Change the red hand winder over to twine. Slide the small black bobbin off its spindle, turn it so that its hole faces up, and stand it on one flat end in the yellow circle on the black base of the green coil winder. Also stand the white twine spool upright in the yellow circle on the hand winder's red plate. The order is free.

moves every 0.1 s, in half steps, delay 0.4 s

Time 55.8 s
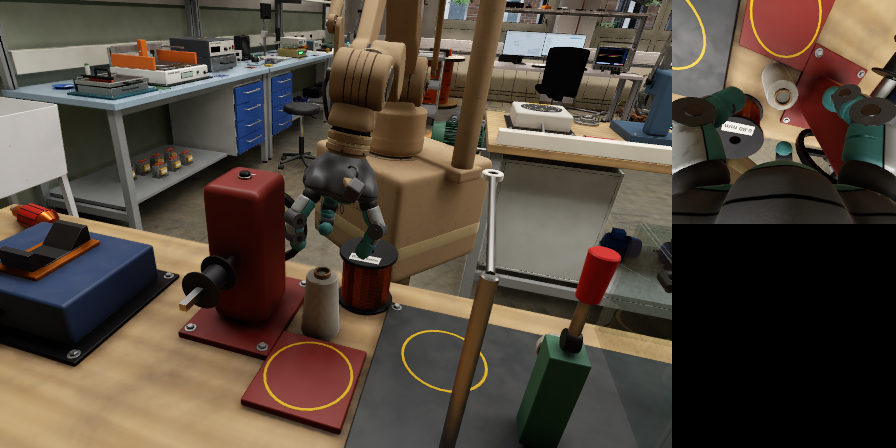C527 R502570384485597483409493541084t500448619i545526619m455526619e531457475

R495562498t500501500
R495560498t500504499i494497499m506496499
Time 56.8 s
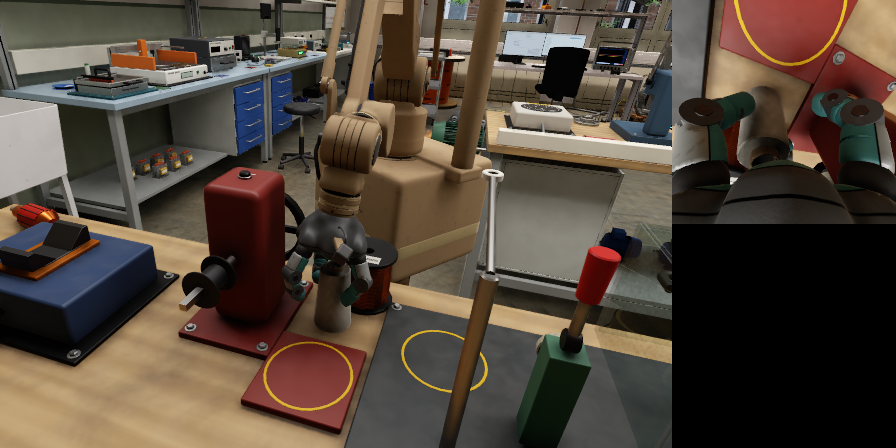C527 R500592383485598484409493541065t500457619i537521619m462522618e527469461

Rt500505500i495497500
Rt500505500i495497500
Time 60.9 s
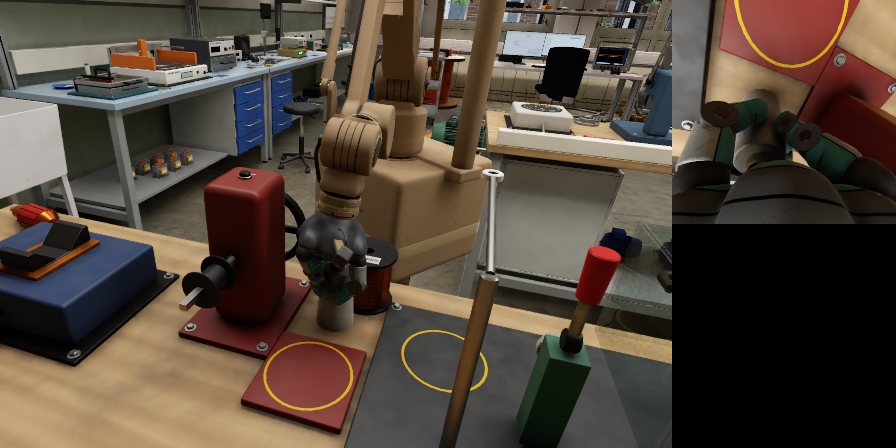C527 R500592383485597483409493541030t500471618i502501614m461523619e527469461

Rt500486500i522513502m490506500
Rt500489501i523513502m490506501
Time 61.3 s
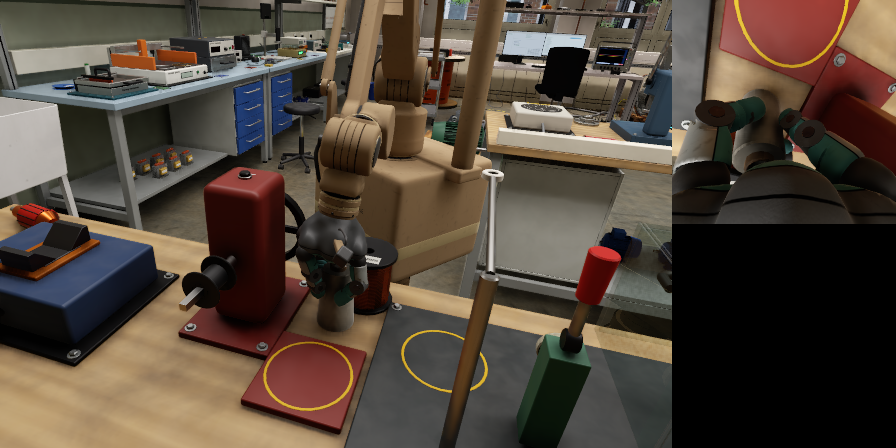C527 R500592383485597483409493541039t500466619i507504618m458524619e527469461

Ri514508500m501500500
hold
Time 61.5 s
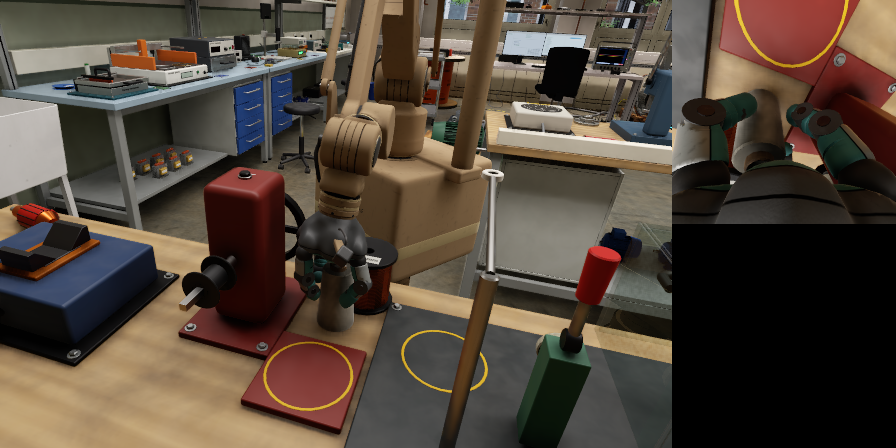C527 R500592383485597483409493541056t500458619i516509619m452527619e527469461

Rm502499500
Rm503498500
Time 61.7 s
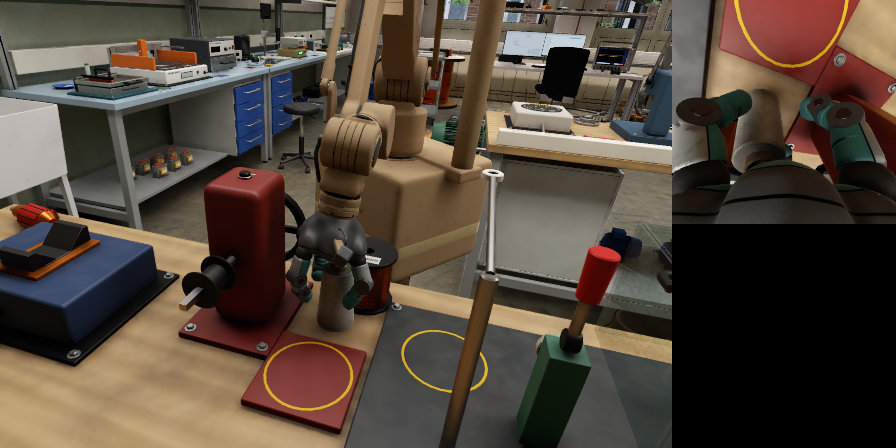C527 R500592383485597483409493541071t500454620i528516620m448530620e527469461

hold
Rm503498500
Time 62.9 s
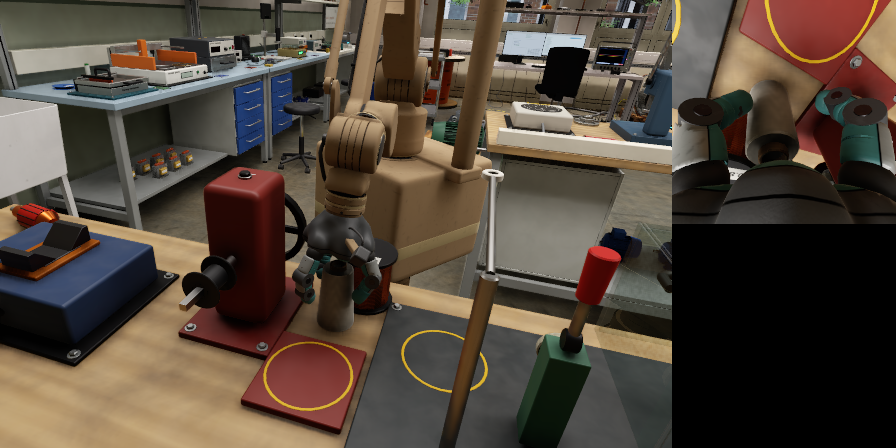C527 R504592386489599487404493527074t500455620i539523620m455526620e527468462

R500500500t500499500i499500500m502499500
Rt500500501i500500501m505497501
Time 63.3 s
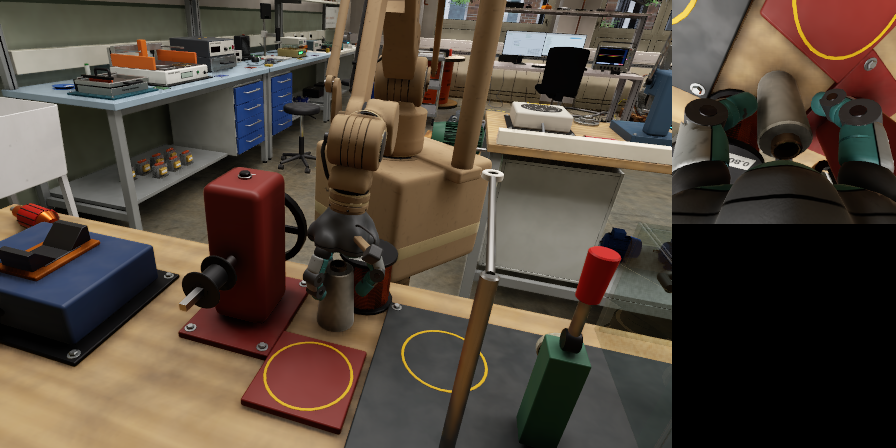C527 R506592388492599490402494517064t500460620i535520620m461523620e528468462

Rt500505500i496498500m507496500
Rt500505500i496498500
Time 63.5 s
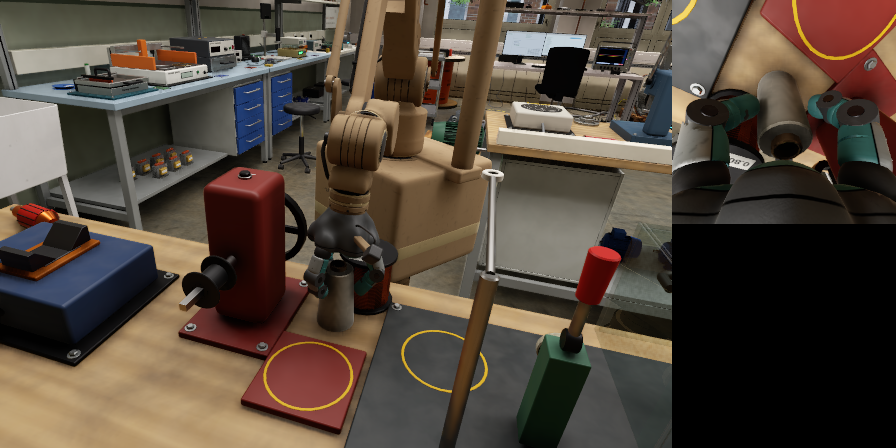C527 R506592388492599490402494517058t500462619i532518618m462522619e528468462

Rt500500499i496498500m500500499
Rt500503499i497498499m505497498
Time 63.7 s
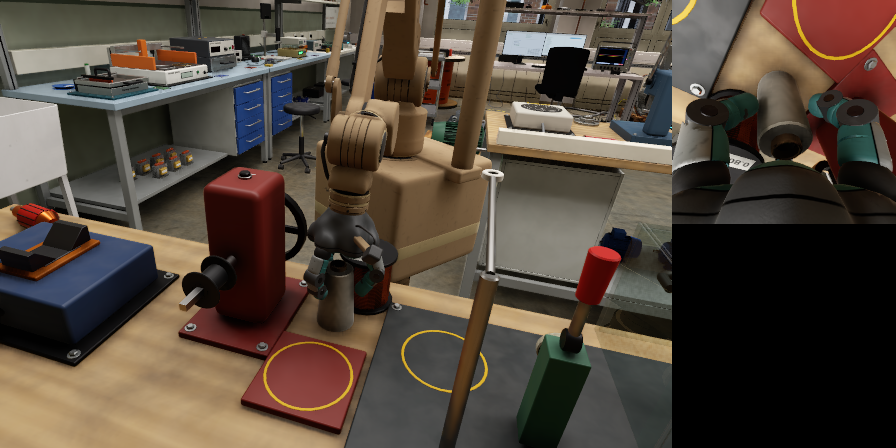C527 R506592388492599490402494517058t500461620i533519620m464521620e528468462

Rt500508497i492495496m511494495
Rt500512495i487493493m516491492
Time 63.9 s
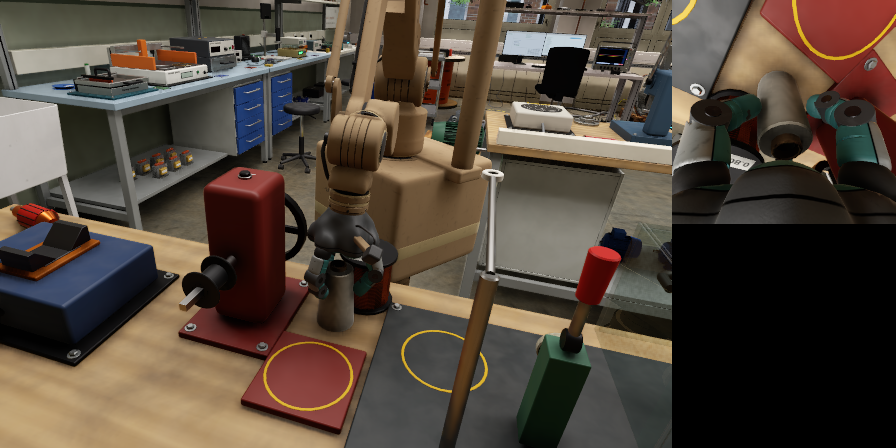C527 R506592388492599490402494517051t500464620i531518619m469518620e528468462

Rt500512495i487493493
hold
hold
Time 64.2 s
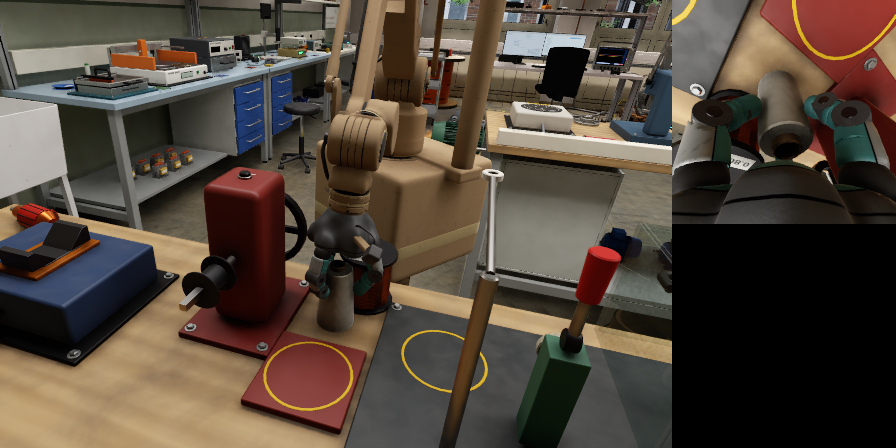C527 R506592388492599490402494517049t500465620i529517619m469518620e528468462

hold
hold
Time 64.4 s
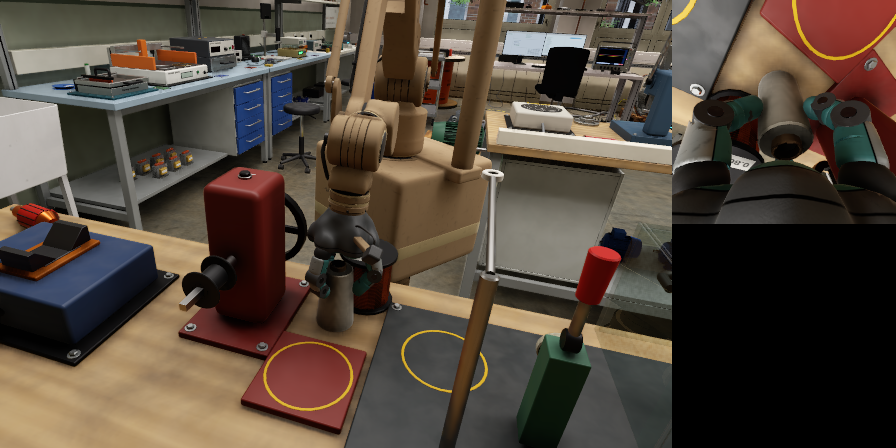C527 R506592388492599490402494517046t500466619i528516619m471517619e528468462

hold
R501498502
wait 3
R498480496
R495462491
R491444484
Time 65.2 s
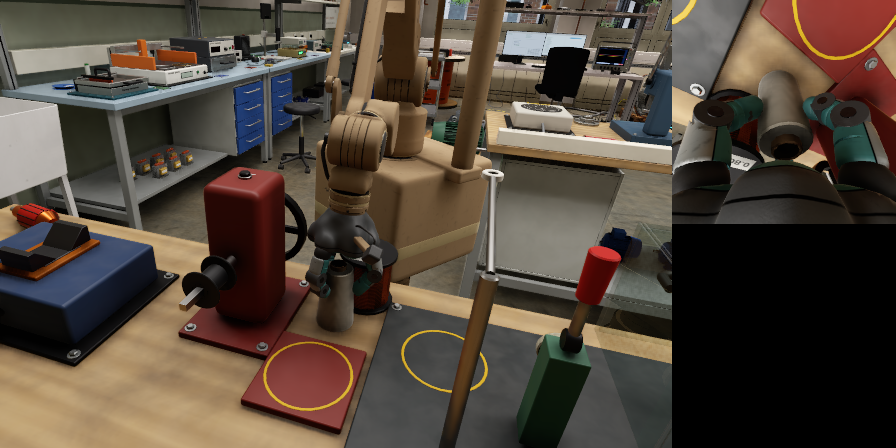C527 R506592388492599490402494517046t500466619i528516619m471517619e528468462

R487436473500504500500
R485446451500512500500
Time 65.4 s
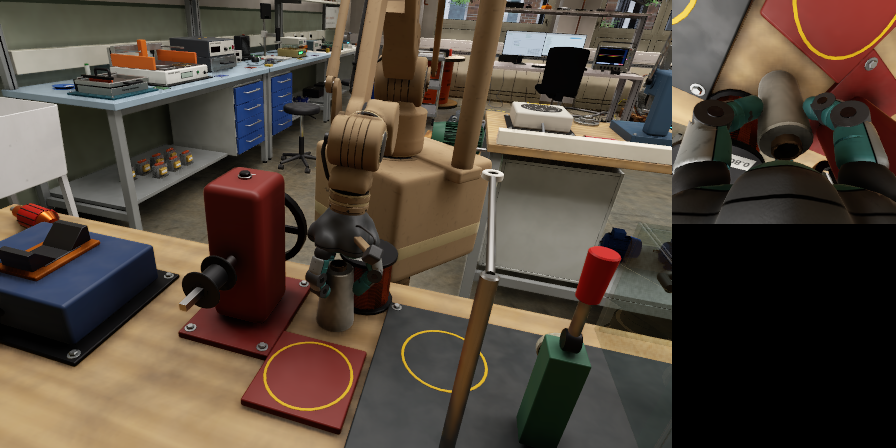C527 R506592388492599490402494517046t500466619i528516619m471517619e528468462

R482466433500518500500
R478484418500520500500
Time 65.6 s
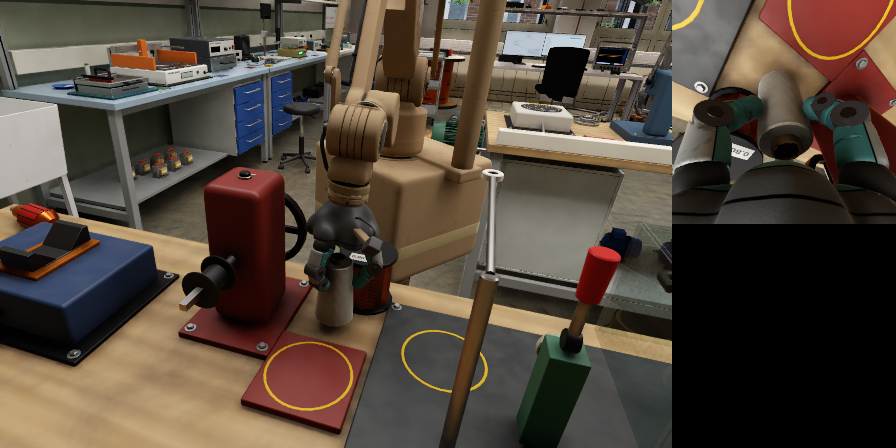C527 R505587387492599491402494517046t500466619i528516619m471517619e528466464

R477494417500522500500
R478500418500524500500
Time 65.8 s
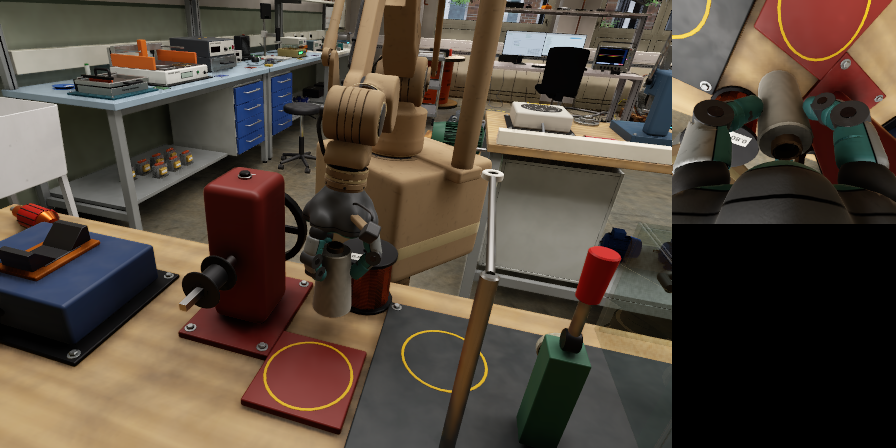C527 R504580384492599491402494520046t500466619i528516619m471517619e529464466

R479506423498522501500
R485518442498516501500
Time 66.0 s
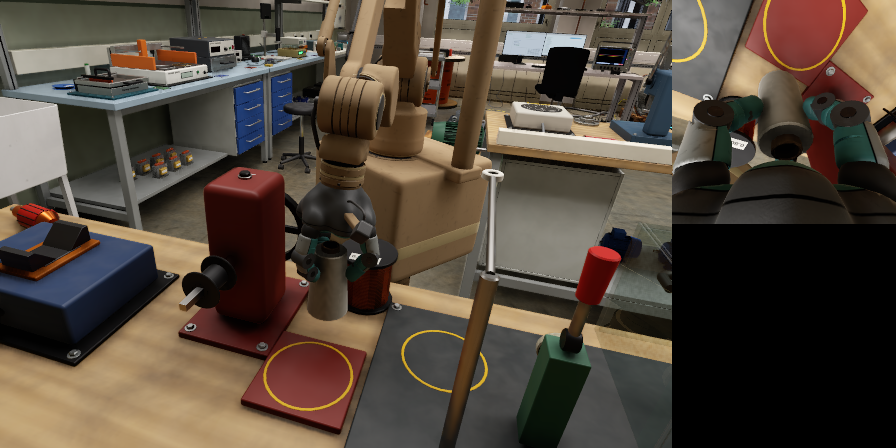C527 R502578376491599492404494526046t500466619i528516619m471517619e528465465

R492526468498508501500
R498518488
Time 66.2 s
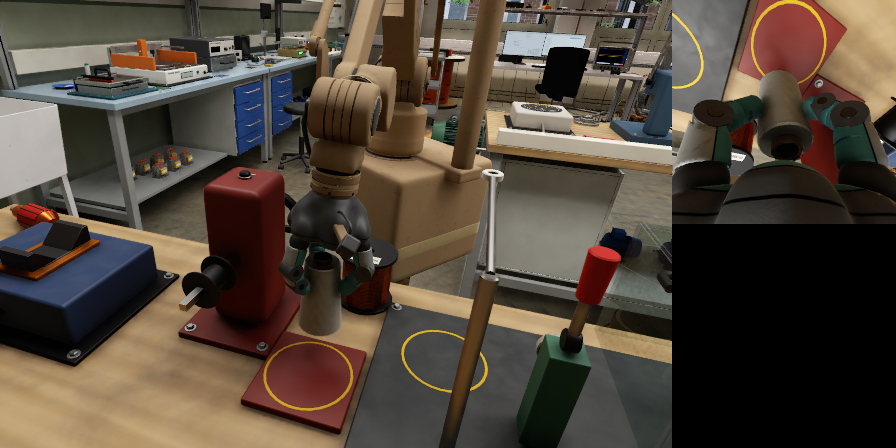C527 R500578367491599493406494534046t500466619i528516619m471517619e527470460

R499506498
hold
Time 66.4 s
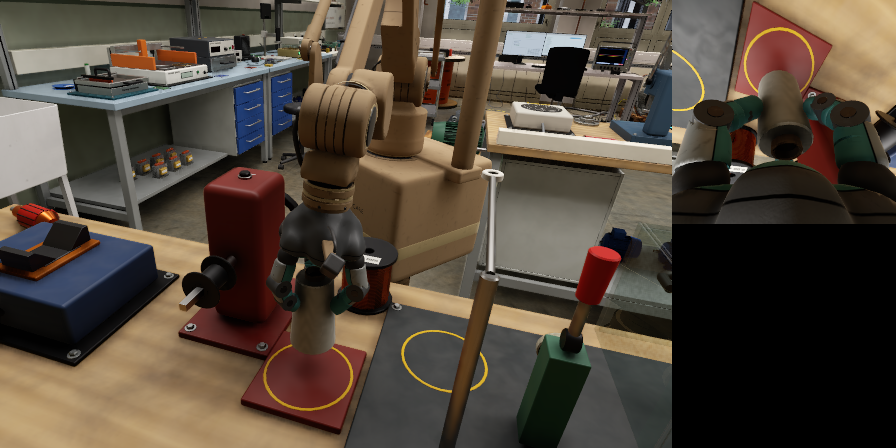C527 R497579359490599494409494541046t500466619i528516619m471517619e526475455

Rm514491492
R501500502m514491492
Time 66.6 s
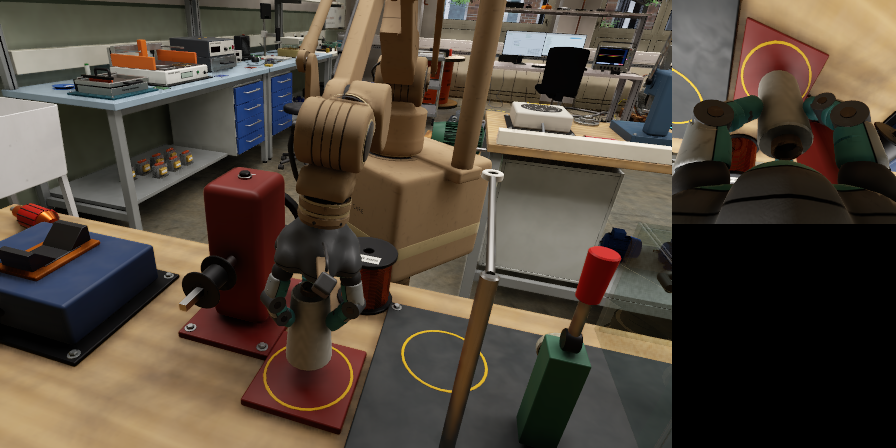C527 R497582356490599494410494543046t500466619i528516619m471517619e525479452

R501512502m513491492
R499524503m513491492
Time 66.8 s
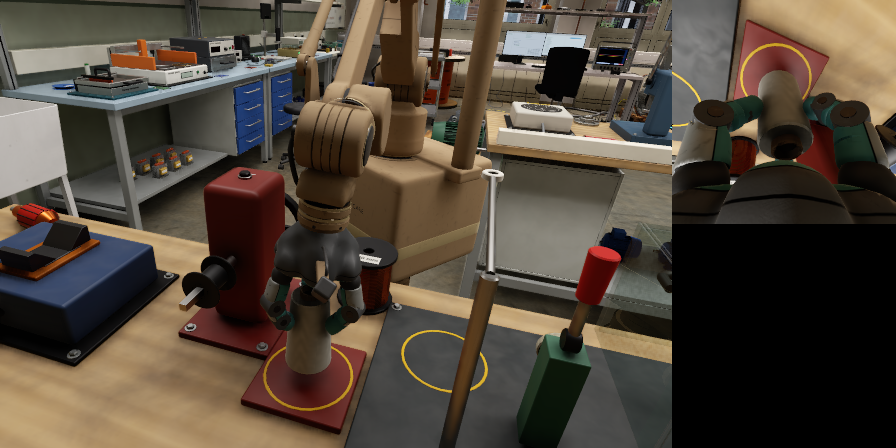C527 R497582356490599493410494543046t500466619i528516619m471517619e525480451

R498526501m513491492
R498520501m513491492
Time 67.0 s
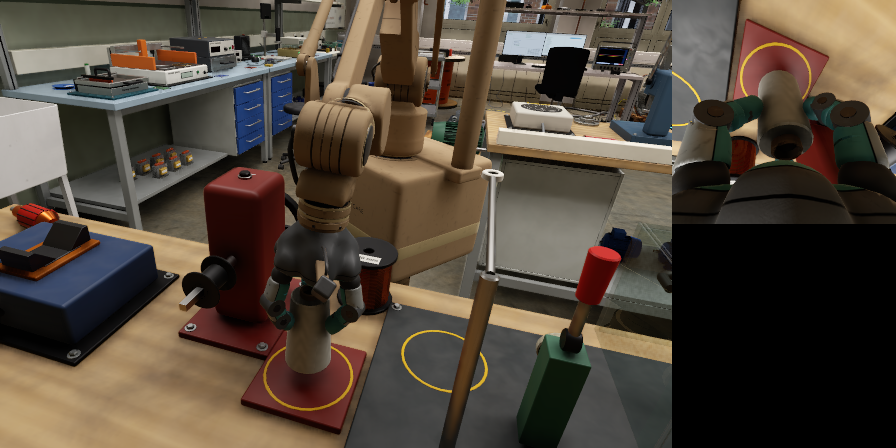C527 R497582356490599493410494543046t500466619i528516619m471517619e525480451

R501514502m513490492
R501508502m513490492
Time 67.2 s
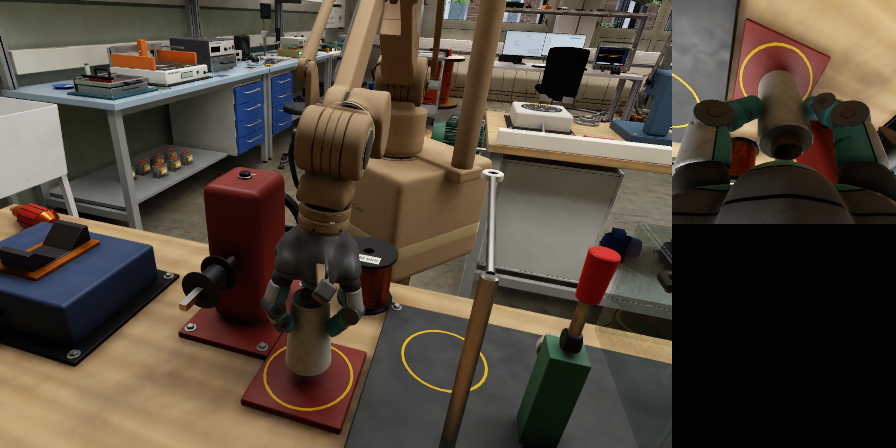C527 R497584357490599493410494543046t500466619i528516619m471517619e525481451

R500504500m513490492
Rm513490492
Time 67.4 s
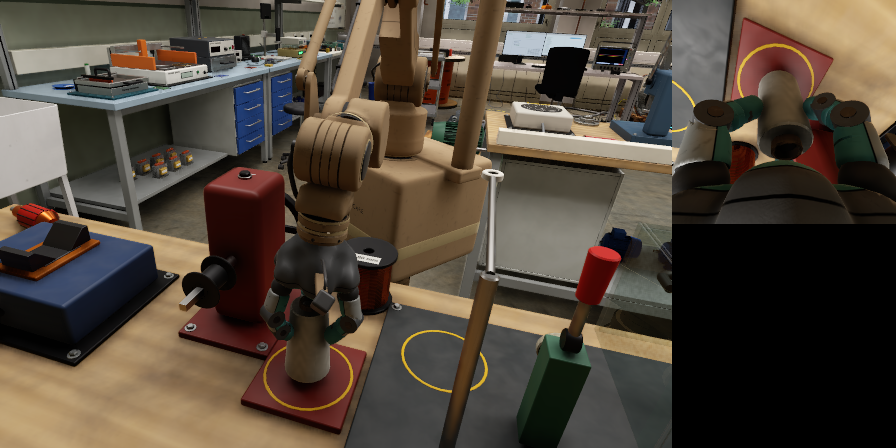C527 R497587357490599493410494543046t500466619i528516619m471517619e525482450

Rm513490492
Rm513490492
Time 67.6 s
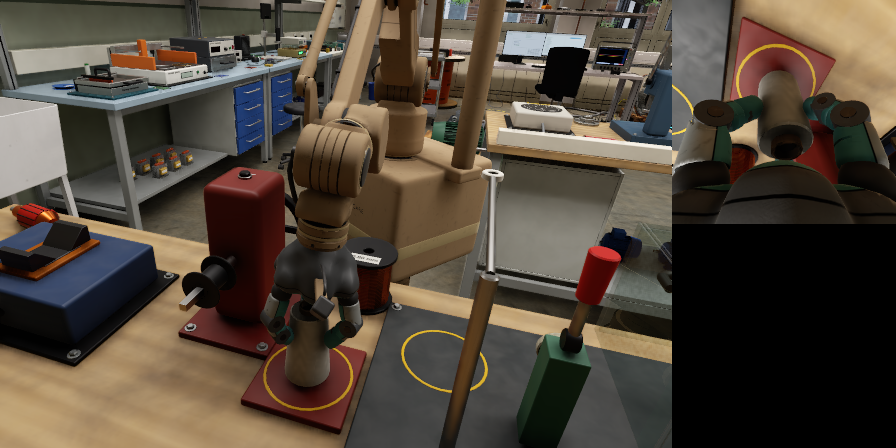C527 R497588357490599493410494543046t500466619i528516619m471517619e525483449

R501498502t500508496i491495495m510493494
Rt500503499i497498499m504497499
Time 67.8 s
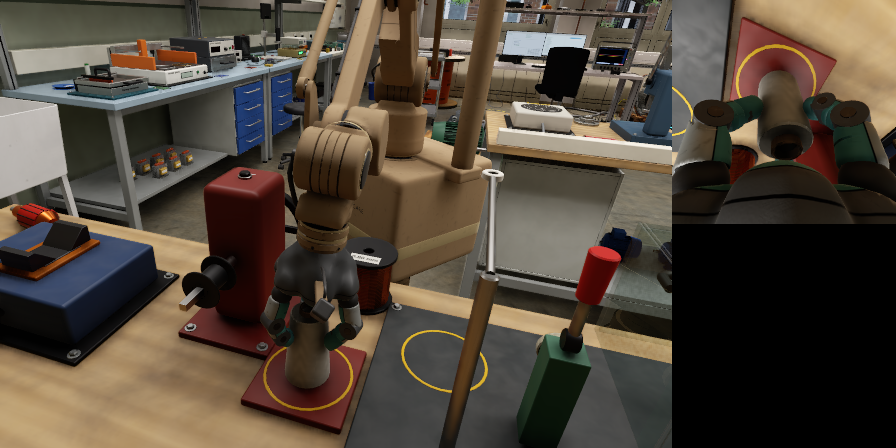C527 R497589357490599493410494543046t500466619i528516619m471517619e525483449

Rt500499500i501500500m499500500
hold
Rt500499500
Ri501500500m500500499
Rt500497500i502501500m498501500
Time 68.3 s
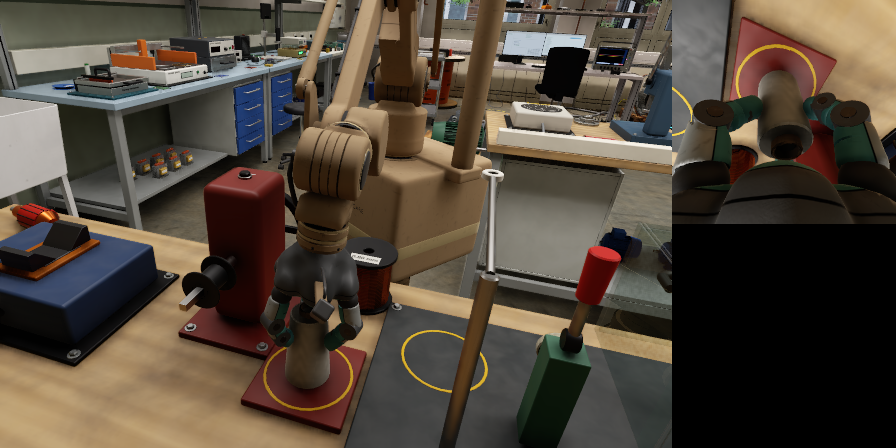C527 R497589357490599493410494543047t500466619i528516619m470517619e524484449

Rt500493500i507504500m494503500
hold
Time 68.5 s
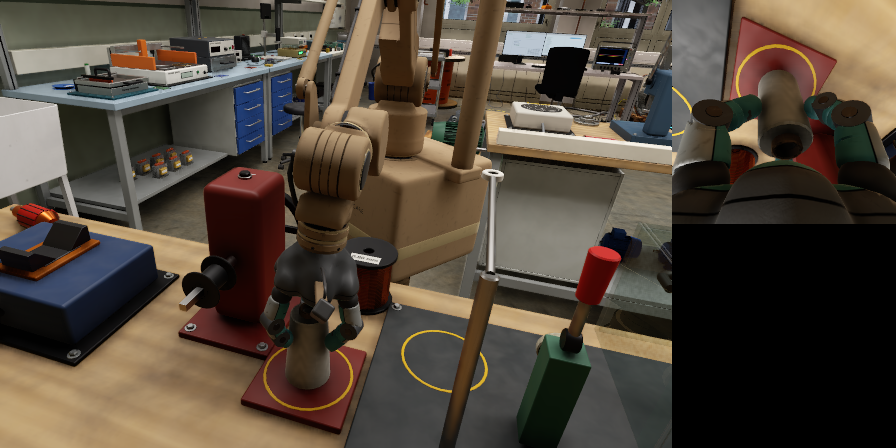C527 R497589357490599493410494543049t500464620i529517619m469518620e525483449

Rt500496500
hold
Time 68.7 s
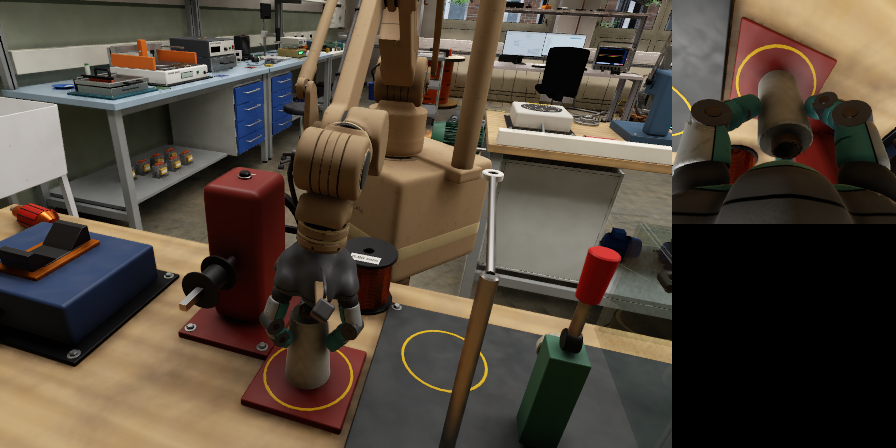C527 R497589357490599493410494543050t500464620i530517619m469518620e525483449

hold
hold
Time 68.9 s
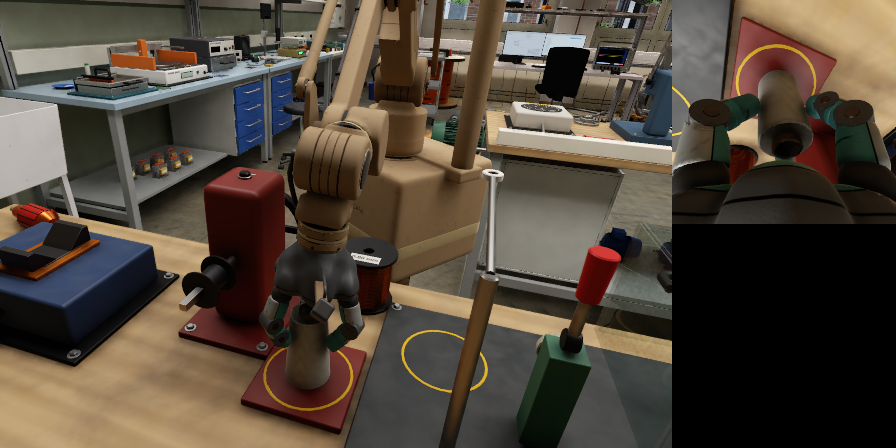C527 R497589357490599493410494543054t500461620i531518619m467519620e525483449

hold
R500480500t500497500i503502500m497502500
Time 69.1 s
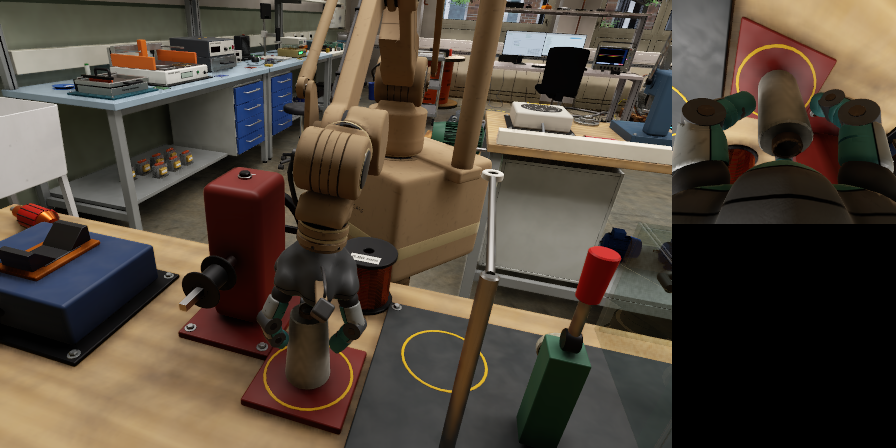C527 R497589357490599493410494543062t500458620i535520619m464521620e525483449

R501460502t500495500i505503500m496503500
R503440501504494503500
R502432499508486507500t500503500i498499500m502499500
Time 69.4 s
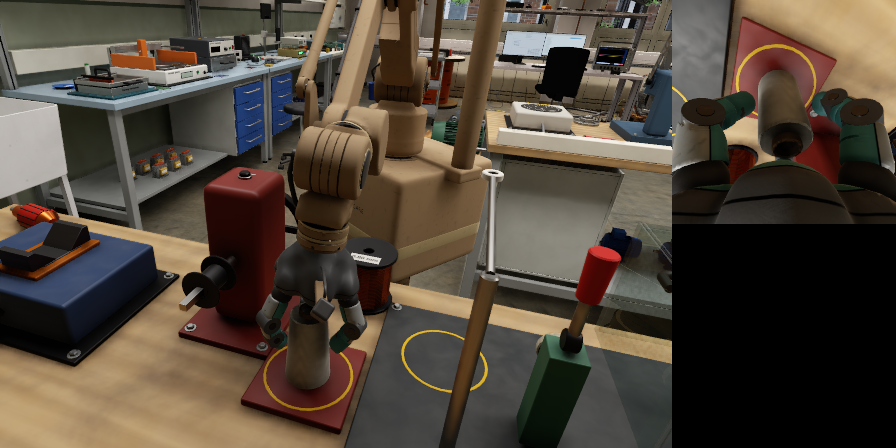C527 R497589357490599493410494543064t500457620i536521619m463521620e525483449

R502440495513476511500t500508500i493496500m507496500
R499458494515470515500t500511500i490494500m510494500
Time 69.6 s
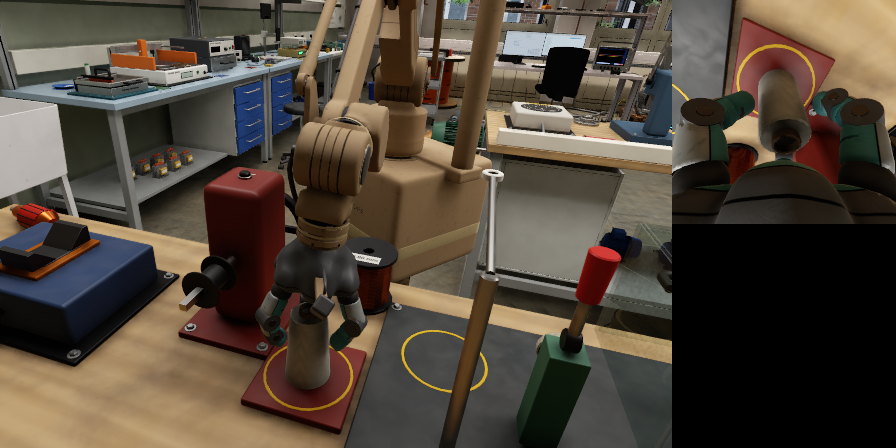C527 R497586356490599493410494543066t500456620i538522619m462522620e525483450

R498472492516468516500t500512500i490494500m511494500
R500478491518470515500t500503499i498499499m502499499
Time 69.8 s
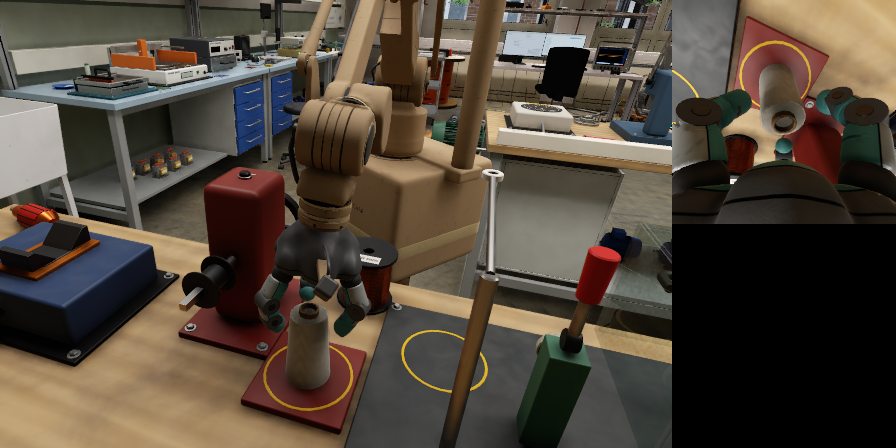C527 R497580357489599495409492540072t500453620i540523620m460523620e525480451

R499482494518470515500t500506498i493496497m507496497
R495484496516468516500t500502500i498499500m502499500
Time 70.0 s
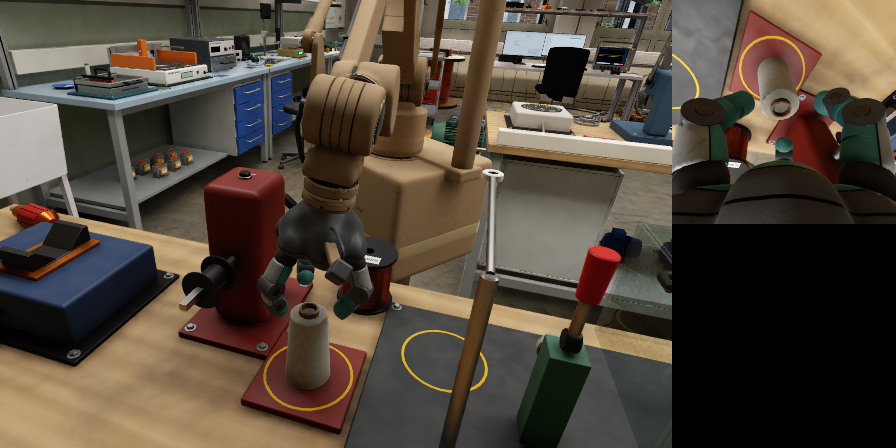C527 R497574356485599498406486531063t500458620i537521620m463521620e527478452

R486484499516468516500t500504501i497498501m503498501
R474484503516470516500t500502501i498499501m502499501
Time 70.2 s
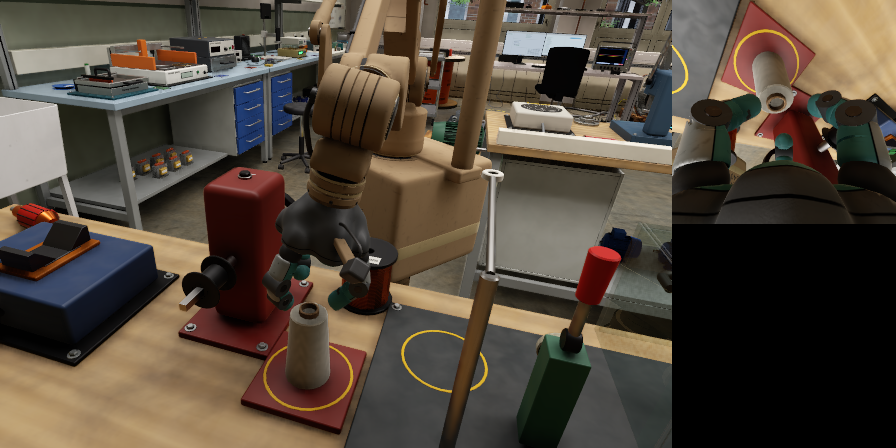C527 R497571355479598502404479519050t500465620i531518620m469518620e528479452

R450484509516470516500t500502499i498499499m502499499
R427484517515472515500t500507497i492495496m509495496
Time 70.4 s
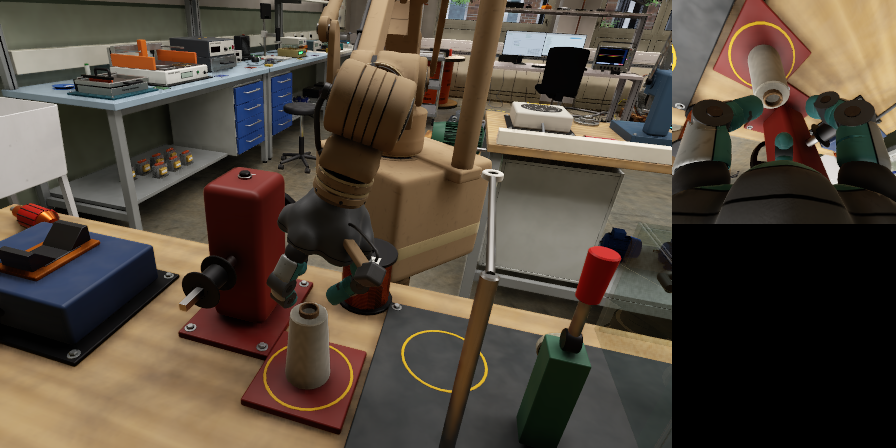C527 R496570354473596506404473507047t500466619i530517618m471517619e529480450

R411486525508482511500t500501500i499500500m501499500
R409490529505490509500t500503499i496498499m504498498
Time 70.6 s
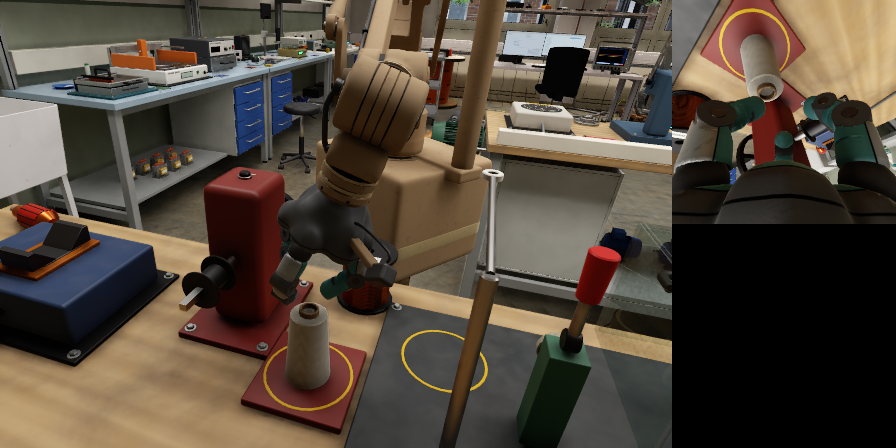C527 R495568354467594508406467494044t500468620i529517619m472516620e530481450

R423492526t500497502i502501502m497502502
R444494519499498503500t500498501
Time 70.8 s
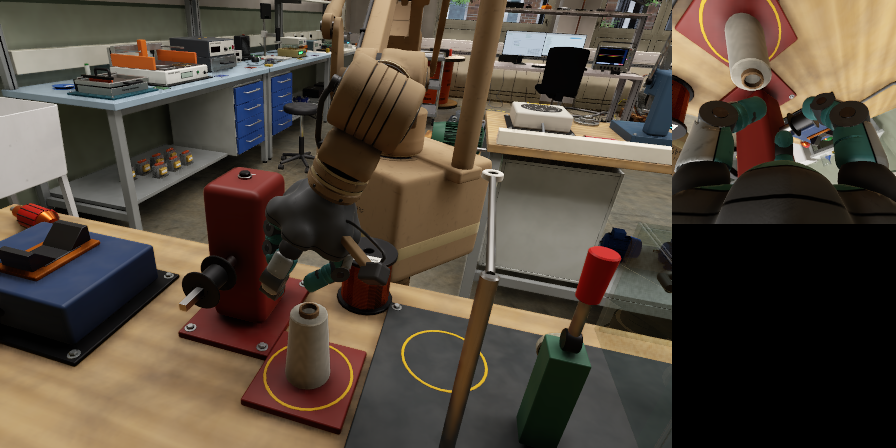C527 R489566355461592509409463482041t500470619i527516619m473516619e530481450

R469498510
hold
